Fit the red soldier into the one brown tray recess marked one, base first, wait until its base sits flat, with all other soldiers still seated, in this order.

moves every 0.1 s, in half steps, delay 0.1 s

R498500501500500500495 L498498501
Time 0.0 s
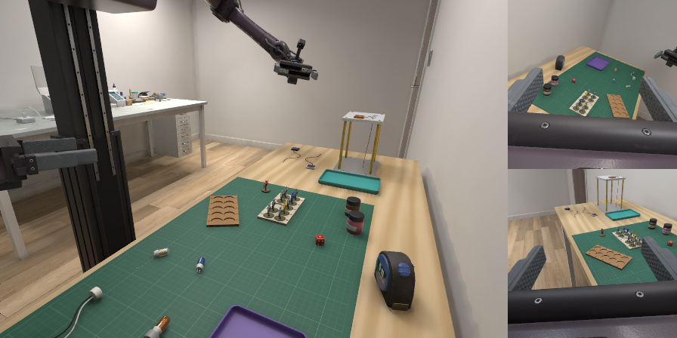C521 R429536361573507568569495427110e352453336 L534506476492507401401485507110e472448558

R512502511495498503500
R532506526490498510487
R551510540485496513500
R566514554481494515489
R574518559481494518500
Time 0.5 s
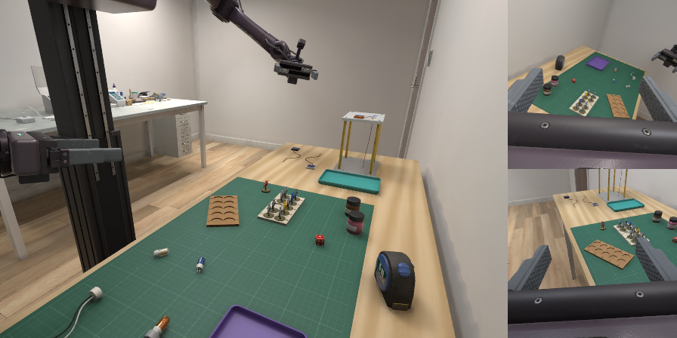C521 R440539369570521569571494430089e357450332 L534506476492507401401485506110e472448558

R575518560481494518492 L496498501
R575518560480494516500
R574520559480494516492
R573522557481494518500
R574522559481494518492
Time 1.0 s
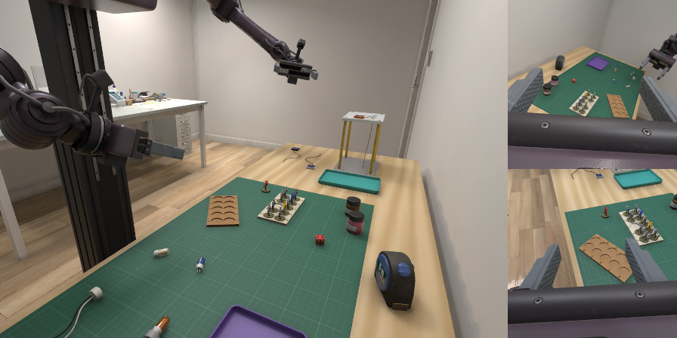C521 R462545386560544567576494436073e368456332 L534506476492507401401485507110e472448558

R575522557480494516500
R574524556480494516493
R573526554481494518500
R572526555481494518492
R572528555480494516500
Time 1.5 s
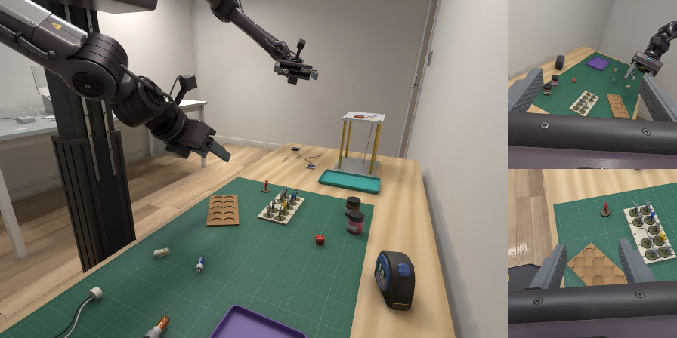C521 R484552402547565560581495442050e391467337 L534506476492507401401485506110e472448558

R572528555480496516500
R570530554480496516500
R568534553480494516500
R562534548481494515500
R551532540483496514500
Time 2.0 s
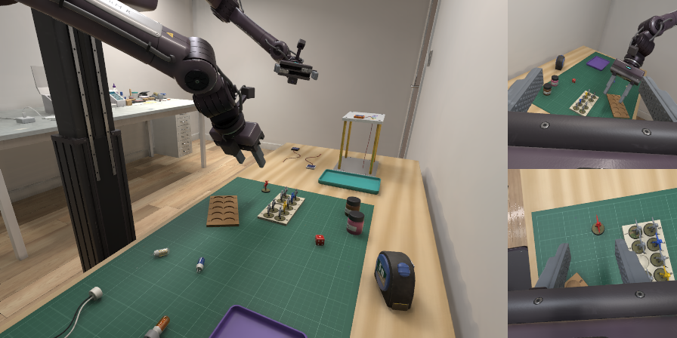C521 R504562418533581549585498447050e420472354 L535507476492507401401485506110e471448558

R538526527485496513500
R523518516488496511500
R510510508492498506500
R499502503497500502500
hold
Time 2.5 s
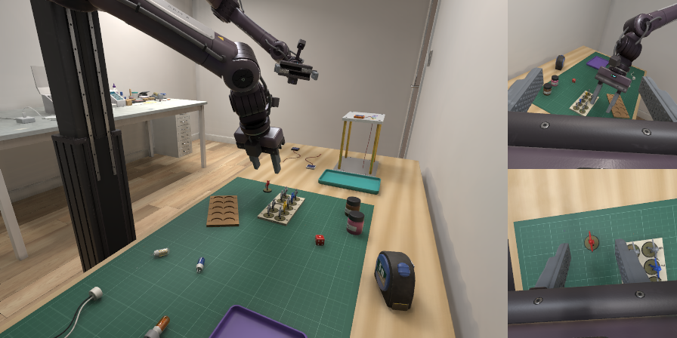C521 R510567422524588541586500449050e432471366 L535507476492507401401485507110e471448558

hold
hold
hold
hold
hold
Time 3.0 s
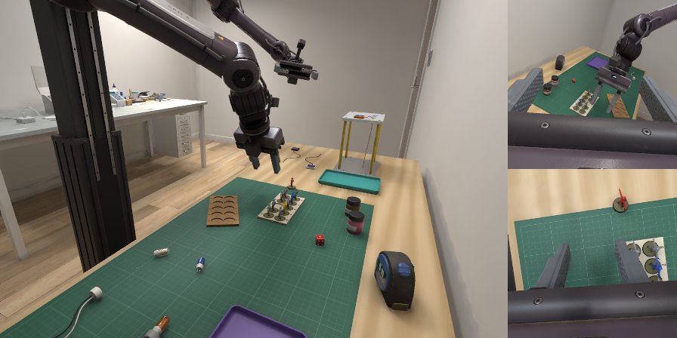C521 R510567422524588541586500449050e432471366 L535507476492507401401485507110e471448558

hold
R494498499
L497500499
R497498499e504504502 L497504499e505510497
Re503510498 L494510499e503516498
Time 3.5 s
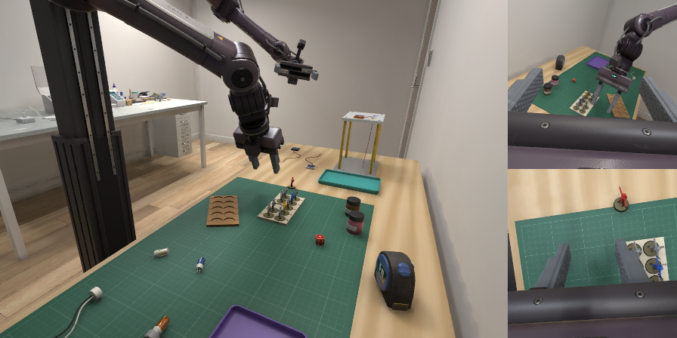C521 R510567422524588541586500449050e432471366 L535507476492507401401485507110e472449558

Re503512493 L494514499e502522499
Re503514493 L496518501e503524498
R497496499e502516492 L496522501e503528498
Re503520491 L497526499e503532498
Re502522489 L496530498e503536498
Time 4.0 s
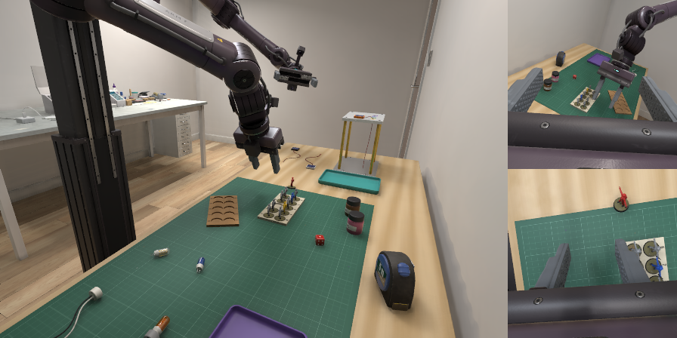C521 R510567422524588541586500449050e431476362 L535514476492507401401485507110e472455558

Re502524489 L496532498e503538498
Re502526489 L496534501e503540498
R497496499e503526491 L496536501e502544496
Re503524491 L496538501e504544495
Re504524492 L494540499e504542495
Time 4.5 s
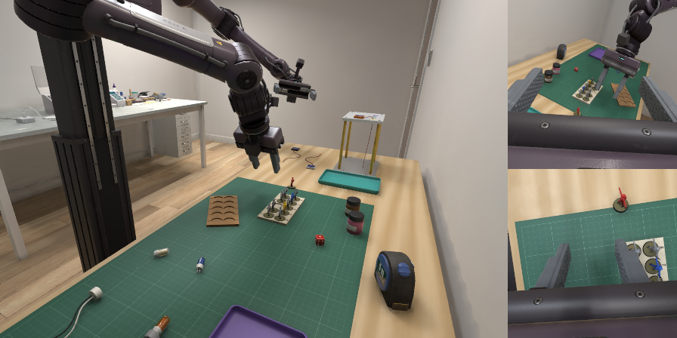C521 R510567422524588541586500449050e431483358 L535525476492507401401485507110e472466558

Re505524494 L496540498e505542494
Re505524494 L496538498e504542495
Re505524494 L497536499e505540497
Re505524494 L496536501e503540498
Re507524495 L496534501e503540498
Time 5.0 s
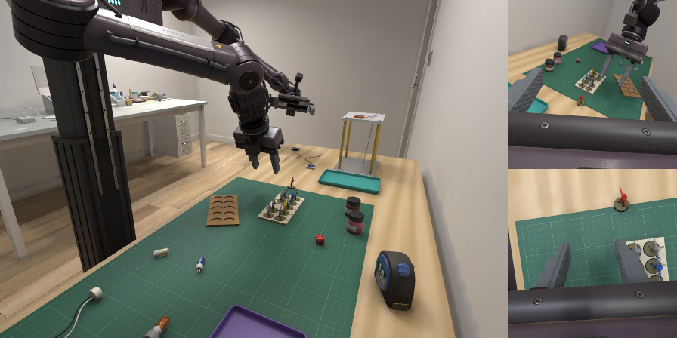C521 R510567422524588541586500449050e431490354 L535536476492507401401485507110e472477557

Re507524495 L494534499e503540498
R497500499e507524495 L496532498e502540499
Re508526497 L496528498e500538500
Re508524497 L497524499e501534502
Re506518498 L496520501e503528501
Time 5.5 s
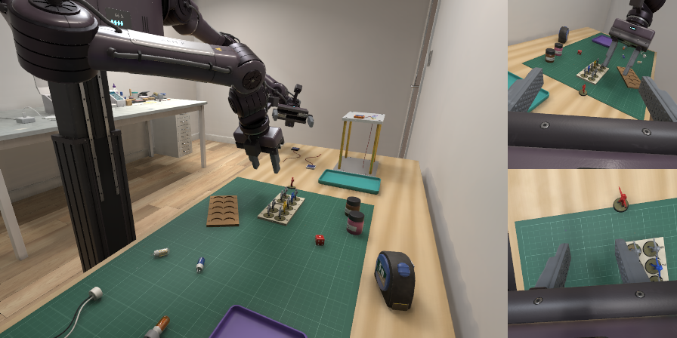C521 R510567422524588541586500449050e432497352 L535545476492507401401485507110e472487558

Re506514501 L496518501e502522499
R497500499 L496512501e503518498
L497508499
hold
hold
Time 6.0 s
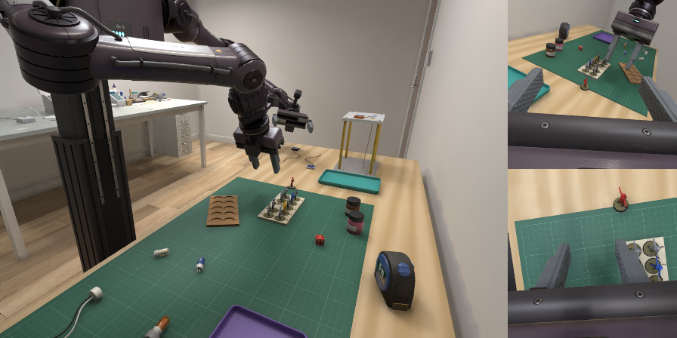C521 R510567422524588541586500449050e432499351 L535549476492507401401485507110e472490558

hold
R526498509497488502500
R557494519492476506500
R569490526492474506500
R564492527492474506500e580440603
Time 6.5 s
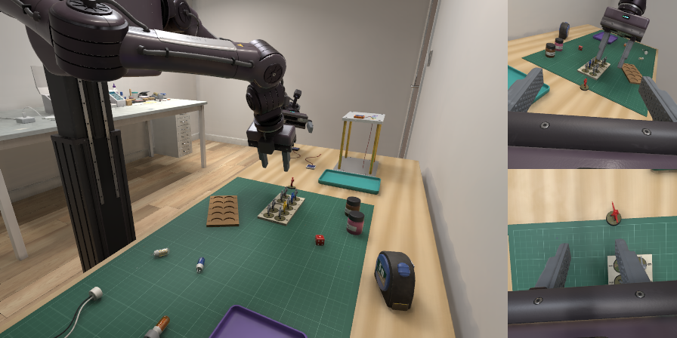C521 R520566426516590540592501462050e444493364 L535549476492507401401485506110e472490558

R550500517493478505500e568444606
R533508506493482505500e544456608
R516508502496488501500e527476578
Re510494537
R497498495
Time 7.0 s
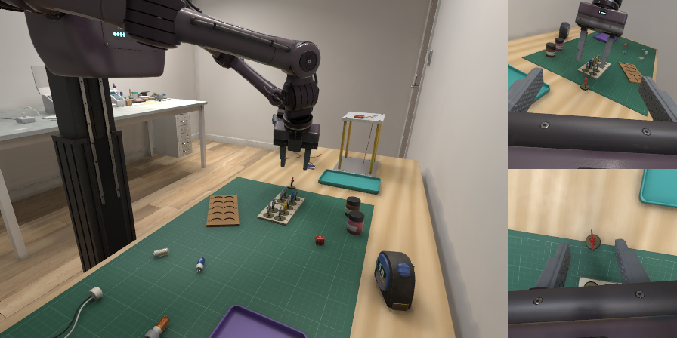C521 R530567429507592538597503476050e455483384 L535549476492507401401485507110e472490558

R495500496500500500500
hold
R494498502
hold
R494498499500500500483
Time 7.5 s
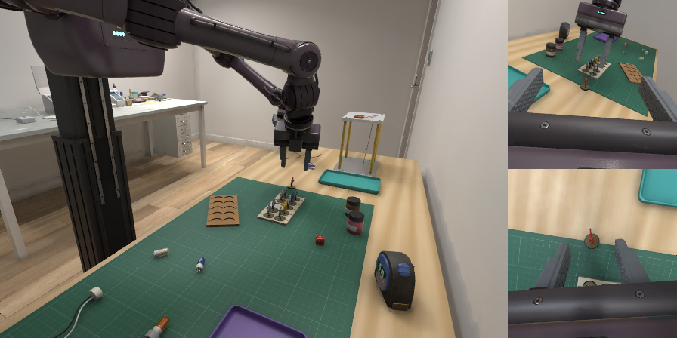C521 R530567429507592538597503476050e455483385 L535549476492507401401485507110e472490558

R494510502
R493526507498500501500
R493524507e502500528
R496508505499500498500e503490505 L496498501
Re501484494
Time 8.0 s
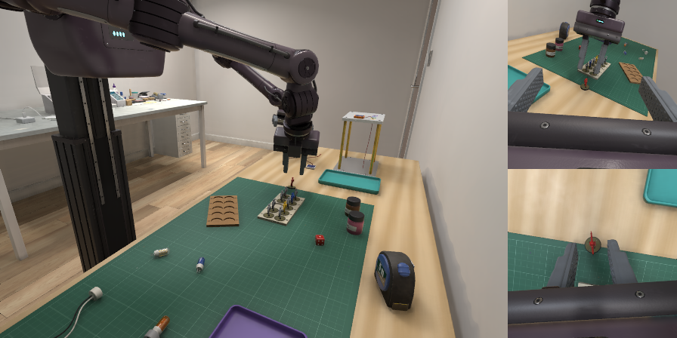C521 R530572430506593537597503476033e455483388 L535549476492507401401485507110e472491558

R493496497e504482495
Re503480498
Re503480501
R496500501500500500489e503482505
R494518502e504502517
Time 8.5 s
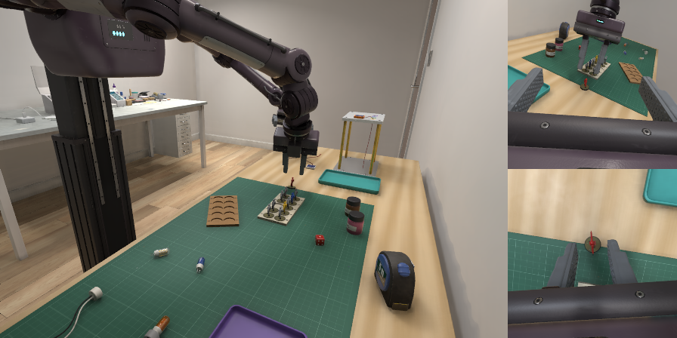C521 R529572430506593537597503476033e456477385 L535549476492507401401485507110e472491558

R495536503498500501500
R495538503
R497526502
R494516499
R494508499
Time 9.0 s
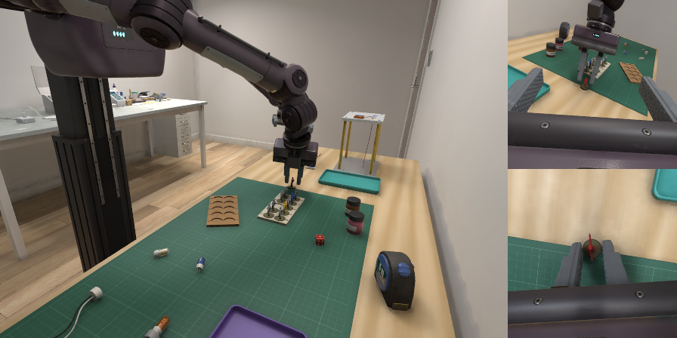C521 R529580431505593536597504476022e456482391 L535549476492507401401485507110e472490558

R495502496
hold
hold
R494498499500500500484
hold
hold
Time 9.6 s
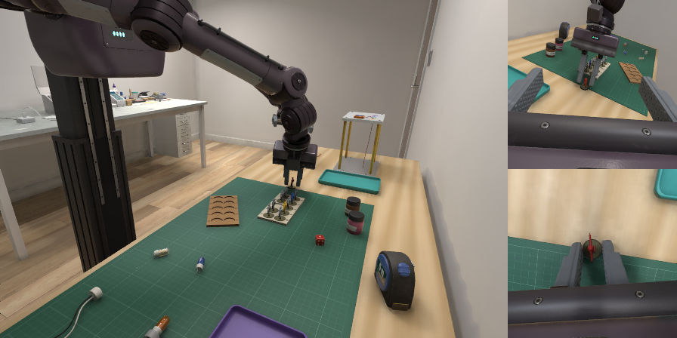C521 R529581431505593536597504476022e456483392 L535549476492507401401485507110e472490558

hold
hold
hold
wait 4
R492496498
hold
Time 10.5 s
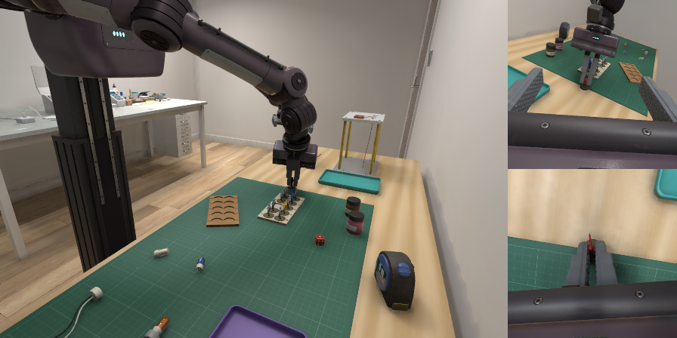C521 R529581431505593536597504476007e456483391 L535549476492507401401485507110e472490558

hold
hold
R492488496
R489476491500502500500
R483464482500512500500
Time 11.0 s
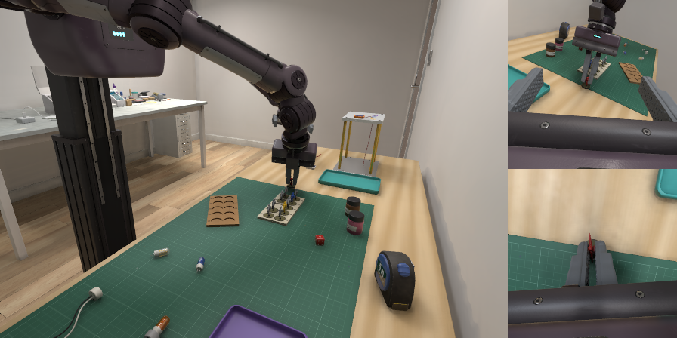C521 R528578430506593536597504475007e456480387 L535549476492507401401485507110e472490558

R476458475500520500500
R466458465500528500500
R458462456500534500500
R456468450500536500500
R453474449501534502500
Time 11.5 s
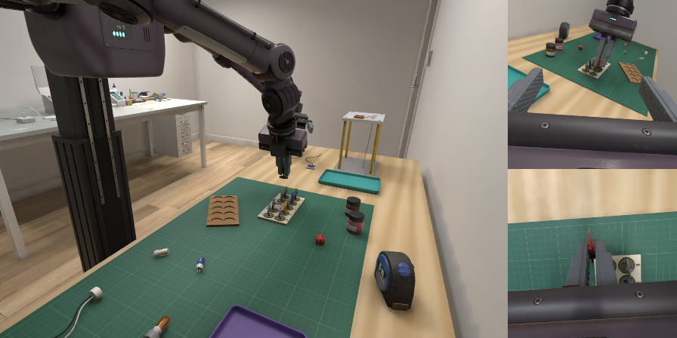C521 R520568420516593533586503449007e448474361 L534549476492507401401485507110e472490558

R452482448501534502500
R451486446500536500500
R450492444500536500500
R450498444501534502500
R450502444501534502500
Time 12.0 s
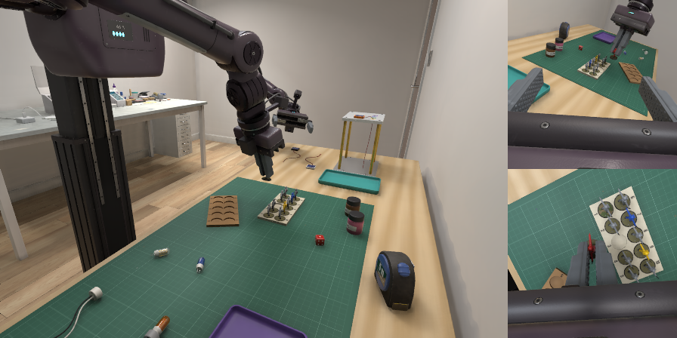C521 R506565404525593526564504423007e434474343 L534549476492507401401485507110e472491558

R452504443500534500500
R452510443500534500500
R451516446500536500500
R451522446498536501500
R455526448498534501500
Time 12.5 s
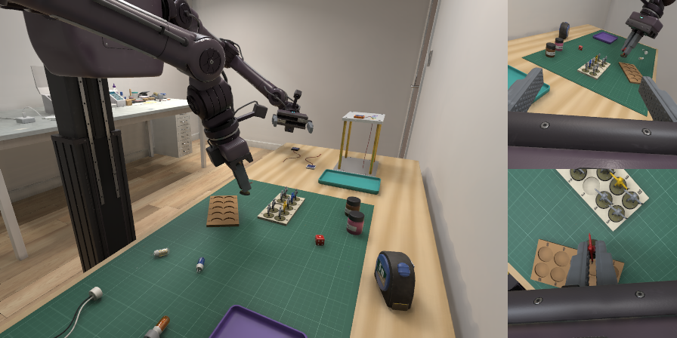C521 R494569389532593516534504406007e418477332 L534549476492507401401485507110e472491558

R465532459500528500500
R473532470500520500500
R482526481500510500500
R490518492
R495508496
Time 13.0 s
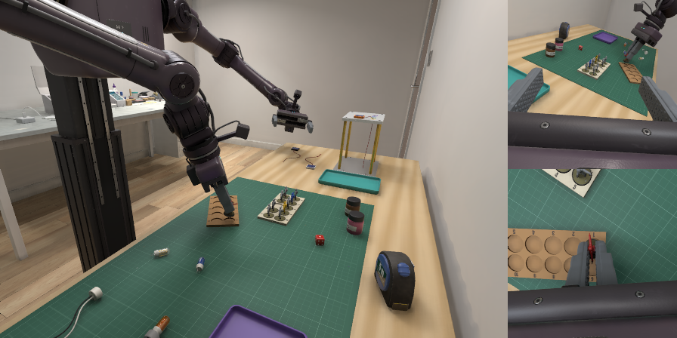C521 R487576382534593510519504402007e412480329 L534549476492507401401485507110e472491558

hold
R499498498500500500500
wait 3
R500498500
hold
R500500500
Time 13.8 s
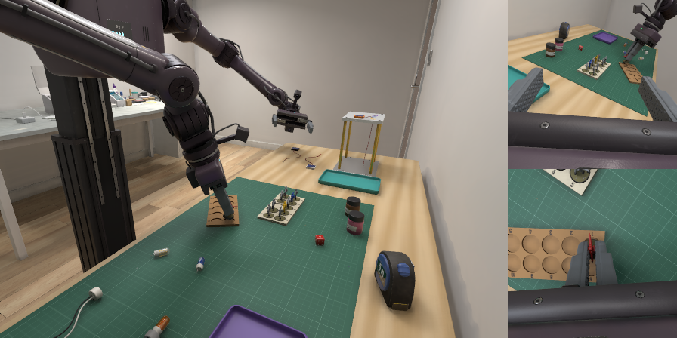C521 R488577382534593510519504402007e412480330 L534549476492507401401485507110e472491558

hold
hold
hold
R496502501
R493504500
R493506500
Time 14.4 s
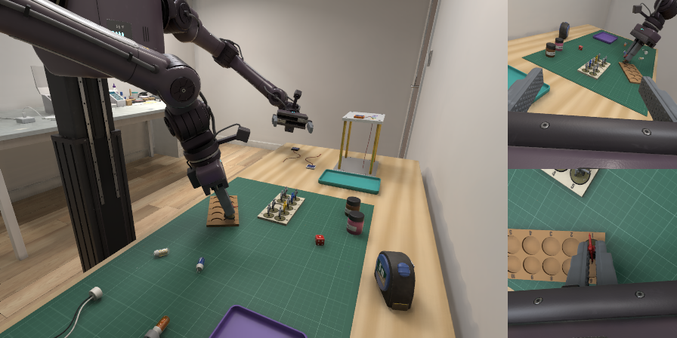C521 R488577382534593510519504402007e412481330 L534549476492507401401485507110e472491558

R496506501
R497506499
R497504499
R497504499
hold
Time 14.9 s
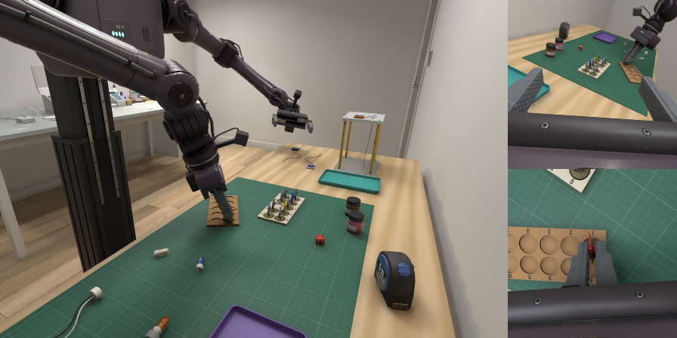C521 R487579382534593510519504402007e412482330 L534549476492507401401485507110e472491558

R500500500
R500500500
R500500500
R500500500
R500500500
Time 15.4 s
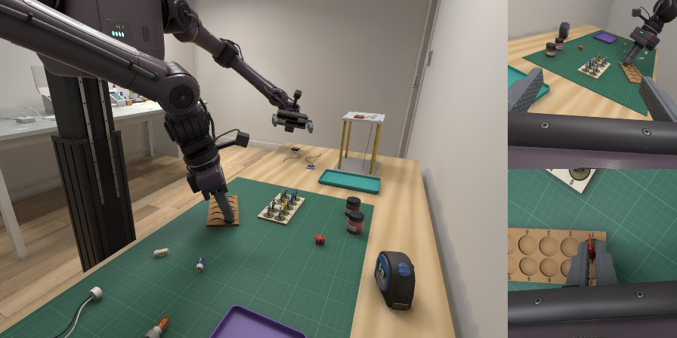C521 R488580382534593510519504402007e412482330 L534549476492507401401485507110e472491558

R497500499502500499500
R497500499502500492500
R496500498503500483500
R494502499504500481500
R494502499504500481500
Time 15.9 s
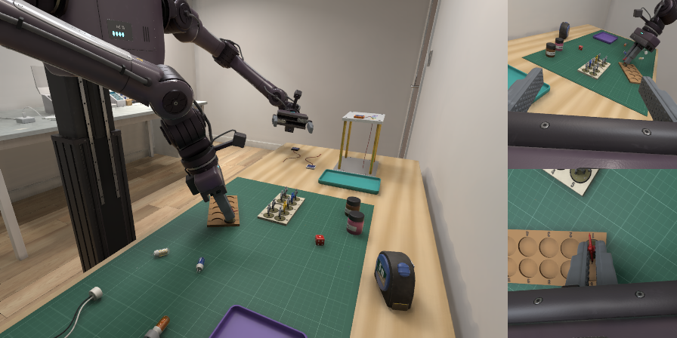C521 R488580382541590512519504402007e407483328 L535549476492507401401485507110e472491558

R496500501504500488500
hold
hold
R499500498500500500513
hold
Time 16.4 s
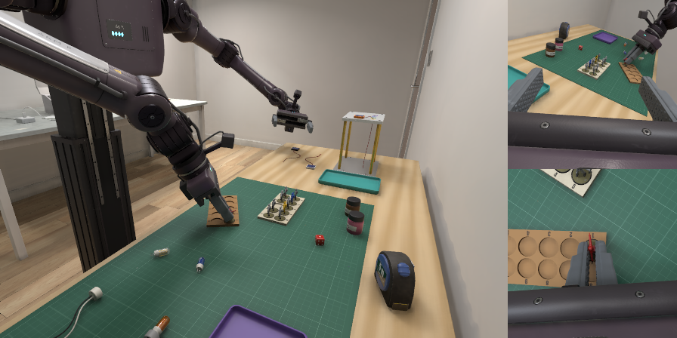C521 R487580382548587513519504402007e404484327 L534549476492507401401485507110e472491558

R497500499
hold
hold
hold
R497496499500500500504
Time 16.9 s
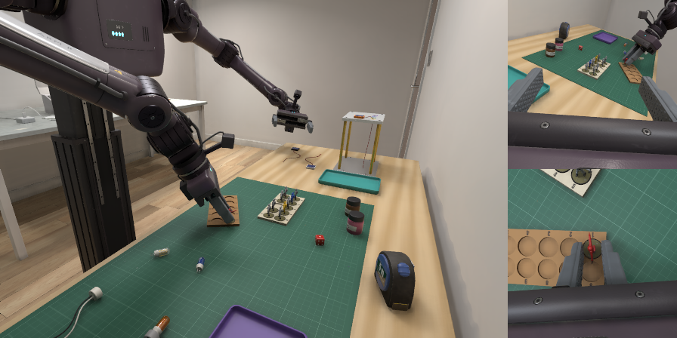C521 R487580382548587513519504402020e404484328 L534549476492507401401485507110e472491558

R497486499
R497474499500500500537
R494456499e495478493
R491438497499500498540e489468491
R482426495500500500540e479462487
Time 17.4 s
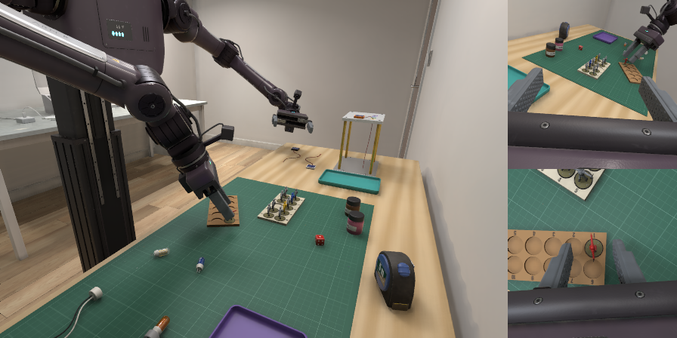C521 R487573382548587513519504402060e401479326 L534549476492507401401485507110e472491558

R477424494500500500540
R475438495500500500529
R478456496
R485478496
hold
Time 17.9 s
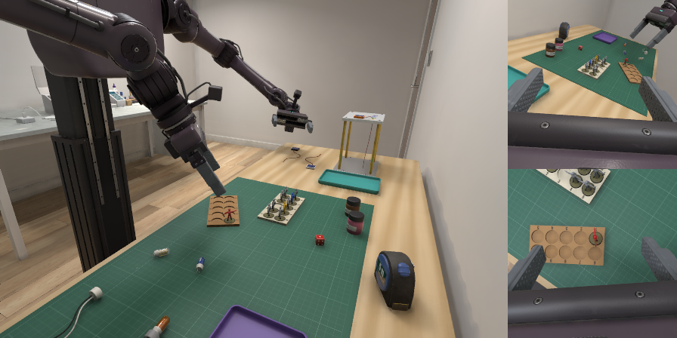C521 R481557381548587513519504402110e394472323 L534549476492507401401485507110e472491558

hold
hold
hold
hold
hold
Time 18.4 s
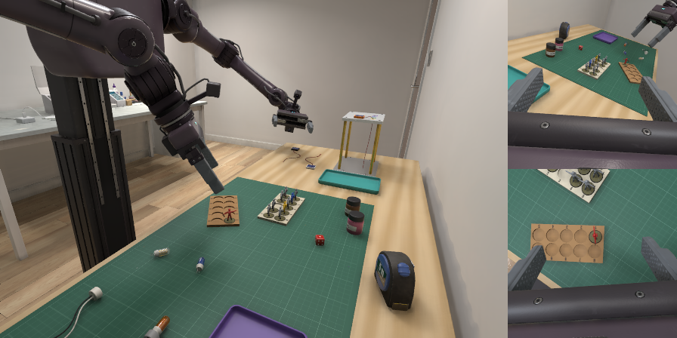C521 R481557381548587513519504402110e394472323 L534549476492507401401485507110e472491558

hold
hold
hold
hold
hold
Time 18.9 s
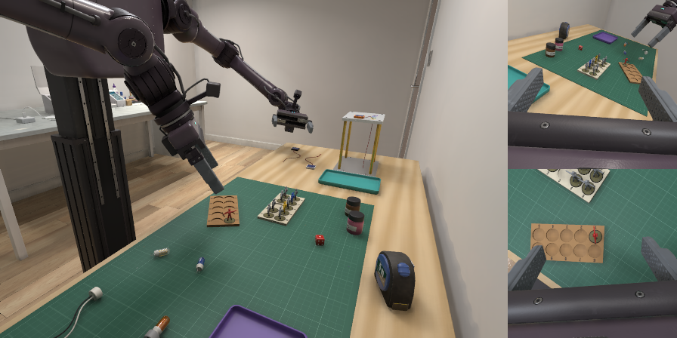C521 R481557381548587513519504402110e394472323 L534549476492507401401485507110e472491558

hold
hold
hold
R497498499
done
